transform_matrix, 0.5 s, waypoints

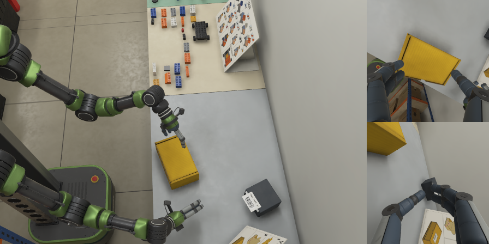R 757 -279 924, 84 50 -23, 33 -14 93, 11, tips 0 -14 144, 12 14 146, -12 14 146. L 685 14 978, 14 -22 -97, 59 -76 26, 95, tips 0 56 145, 12 -55 146, -12 -55 147. Base. Camera 704 -713 2419, 1 49 -87, 100 -7 -3
right matrix: -0.433 0.335 0.837 0.757 0.855 -0.141 0.499 -0.279 0.285 0.932 -0.225 0.924; gripper: 0.011; thumb: 0.000 -0.014 0.144; index: 0.012 0.014 0.146; middle: -0.012 0.014 0.146
left matrix: 0.792 0.594 0.144 0.685 0.611 -0.762 -0.216 0.014 -0.019 0.259 -0.966 0.978; gripper: 0.095; thumb: 0.000 0.056 0.145; index: 0.012 -0.055 0.146; middle: -0.012 -0.055 0.147
base: 0.000 0.000 0.000

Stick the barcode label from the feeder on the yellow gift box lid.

right matrix: -0.563 0.228 0.794 0.782 0.824 0.090 0.559 -0.297 0.056 0.970 -0.238 0.905; gripper: 0.014; thumb: 0.000 -0.016 0.145; index: 0.012 0.015 0.146; middle: -0.012 0.015 0.146
left matrix: 0.792 0.594 0.142 0.684 0.610 -0.762 -0.216 0.014 -0.020 0.258 -0.966 0.977; index: 0.012 -0.056 0.146; middle: -0.012 -0.055 0.146
